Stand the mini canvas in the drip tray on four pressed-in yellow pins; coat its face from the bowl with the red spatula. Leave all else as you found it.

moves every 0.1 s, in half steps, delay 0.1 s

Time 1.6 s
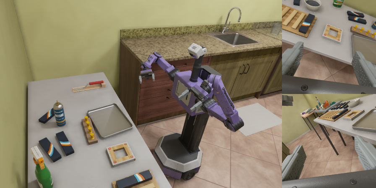C534 R529703600502507400404528500094e556710733 L576668482424550459447489584094e667708495

hold
R500498500 L500496500
R500490500e500490500 L500490500e500490500
R500478500e500478500 L500478500e500478500
R500464500e500464500 L500466500e501466499
R501454501e500454500 L501454501e500456500
R501446501e500448500 L501444501e499446501
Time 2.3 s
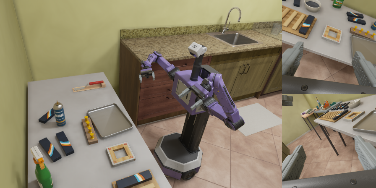C534 R529700600502507400404528500094e556706733 L576664481424550459448489584094e667705495

R500440500e501444499 L500440500e496442501
R500442500e501448499 L500444500e497446500
R500448500e500450500 L500448500e499450501
R500452500e500454500 L500450500e500452500
R500454500e500454500 L500452500e500454500
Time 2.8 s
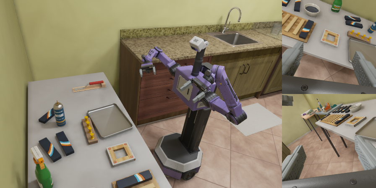C534 R529686600502507400404528500094e557692733 L576650482424550459448489584094e666690495

R500456500e500456500 L500456500e501456499
R500454500e500454500 L500454500e500454500
R500454500e500454500 L500454500e500454500
R500454500e500454500 L500454500e500454500
R500456500e500454500 L500456500e501456499
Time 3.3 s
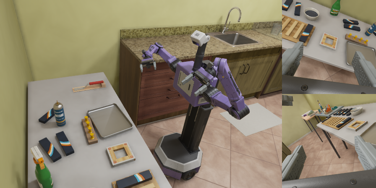C534 R529676600502507400404528500094e557683733 L576641482424550459448489584094e666682495

R500454500e500452500 L500454500e501454499
R500452500e500452500 L500452500e501452499
R500448500e500450500 L500448500e500448500
R501448501e500450500 L501450501e500450500
R501446501e500448500 L501448501e500448500
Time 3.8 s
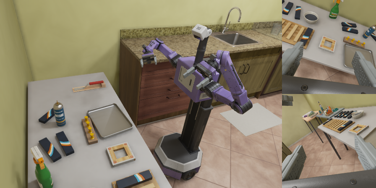C534 R529664600502507400404528500094e557670733 L576629481424550459447489584094e666668495

R500448500e500448500 L500448500e500448500
R500450500e500450500 L500450500e500448500
R500452500e500450500 L500452500e500450500
R500456500e500452500 L500456500e503454500
R500466500e499458501 L500464500e504462499
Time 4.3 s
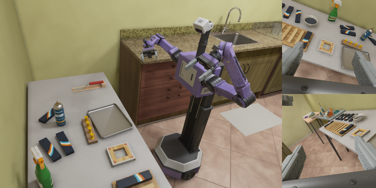C534 R529653600502507400404528500094e557658733 L576617482424550459447489584094e666657495

R500478500e499472501 L500476500e506474500
Le501490499
hold
R500498500
hold
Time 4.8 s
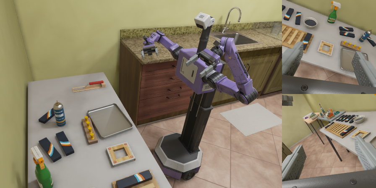C534 R529649600502507400404528500094e556655733 L576613482423550459448489584094e667654495

hold
hold
B500500504
B500500515
B500500530
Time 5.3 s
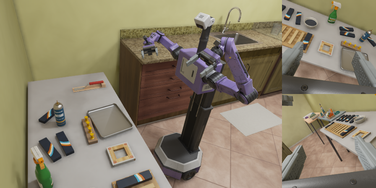C534 R529649599502507400404528500094e556655733 L577613481424550458447489584094e667654495

L503500497 B500500544
R503498495 L507500496 B500500556
B500500565
B500500571
B500500574
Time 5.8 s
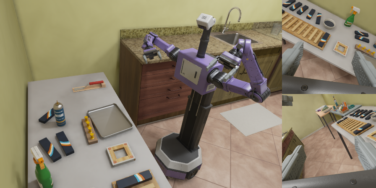C534 R536649578521507403406528481094e539655717 L606613472433550445432489572094e689654502

B500500574
B500500571
B500500565
B500500556
B500500544
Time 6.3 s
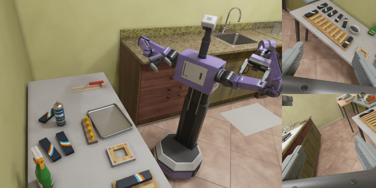C534 R552649554546507411414528458094e519655688 L647613468449550429416489552094e720654519

B500500530
R497500503 L496498501 B500500516
R496500504 L493500501 B503500504
B511500499
B522500499
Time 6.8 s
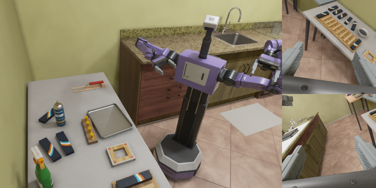C534 R558648547552507415417528451094e513655675 L659613469455549426412489546094e730654528

B533500499
L494504487 B543500499
B551500499
B558500500
B563500500
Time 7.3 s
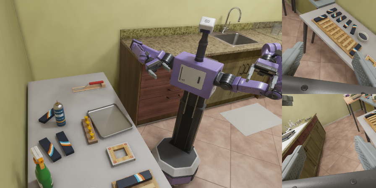C534 R545649530552507415417528452094e503655661 L646613452455550426412489546094e719654512

B567500500
B569500499
B568500499
B566500499
B561500499
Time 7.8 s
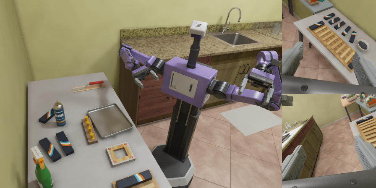C534 R522649498552507415417528452094e478655627 L622613419455550426412489546094e694654477

B556500499
B548500500
B539500500
B529500500
B519500500
